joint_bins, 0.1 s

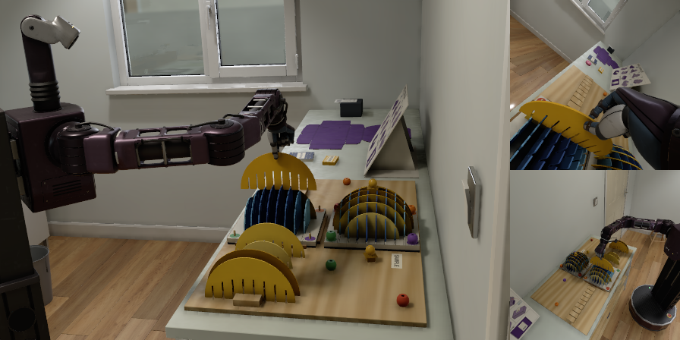R joints 89 39 -80 79 87 -59 2, 621 -116 229, 3 4 -100, 79 62 5, 0, tips 17 33 104, 18 44 105, 5 33 54, -8 32 49, -18 32 46. Torso joints 692. Base. Camera -277 -1426 683, 51 81 -30, 84 -54 -6

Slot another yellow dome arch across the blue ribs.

124 129 127 130 125 132 129 0 128 128 128 128 128 128 128 128 128 128 128 128 128 128 128 128 128 128 128
